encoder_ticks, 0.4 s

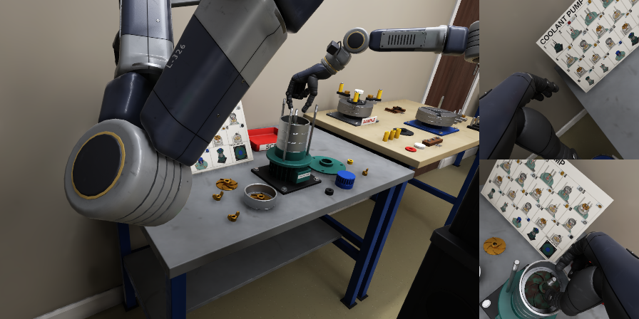R joints 52 72 -98 91 77 -44 11, 523 -131 246, -11 18 -98, 86 52 0, 16, tips 15 25 124, 15 69 125, 6 44 75, -10 40 66, -21 39 60. L joints 92 41 -67 127 47 -94 8, 383 329 336, 0 0 -100, -100 0 0, 96, tips 15 12 123, 21 -106 124, 4 -106 125, -13 -107 122, -28 -104 102. Torso joints 709. Base. Camera -222 424 491, 80 -40 -43, -41 -91 8
2644,2865,935,3078,2922,1545,2172,16,15,25,124,15,69,125,6,44,75,-10,40,66,-21,39,60,3095,2512,1282,3495,2584,975,2135,96,15,12,123,21,-106,124,4,-106,125,-13,-107,122,-28,-104,102,709,0,0,2048

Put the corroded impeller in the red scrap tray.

2638,2807,897,3032,2889,1594,2142,16,15,26,124,15,69,125,6,44,74,-10,40,66,-21,38,59,3096,2513,1283,3495,2585,975,2136,96,15,12,123,21,-106,124,4,-106,125,-13,-107,122,-28,-104,102,708,0,0,2048
